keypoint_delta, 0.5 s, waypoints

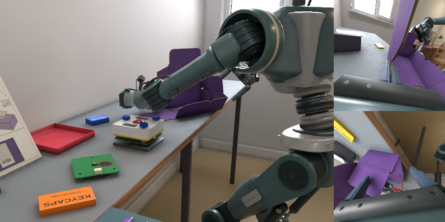R 271 280 1369, -72 70 -1, 52 53 -68, 110. L 9 314 1344, 79 8 61, 61 -2 -79, 2. Base. Camera 372, 0 27 96, 100 -2 0

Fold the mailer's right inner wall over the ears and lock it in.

R440490460562544530516504588 L500500500497506503502506496 B500500500
